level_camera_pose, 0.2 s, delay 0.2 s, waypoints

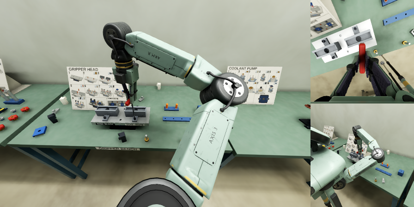R -115 298 385, 0 100 0, 93 0 -37, 15. Base. Head 1 41. Camera 538, 0 65 76, 100 0 0
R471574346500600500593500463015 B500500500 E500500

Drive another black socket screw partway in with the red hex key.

R471574346500600500600500509000 B501501500
